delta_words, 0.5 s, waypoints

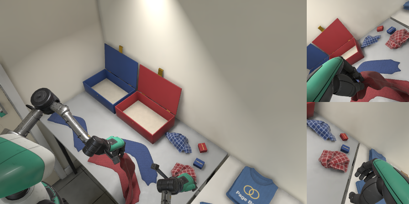R 116 1049 456, 0 100 0, 79 0 61, 40, tips 15 19 124, 21 74 125, 4 74 125, -13 74 122, -28 77 109. L -167 968 577, -1 100 1, -60 0 -80, 0, tips 15 -37 125, 22 -52 126, 1 -50 126, -12 -47 122, -28 -49 109. Base. Camera 1205, -1 73 69, 100 1 0

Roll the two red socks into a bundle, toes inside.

R right 0 tipright 1 open 1t499499500i500501500m500500499r500500500l500500500 L left 6 down 10 away 7 tipaway 0t504464481i497521490m503510494r500499500l500499500 B500500500
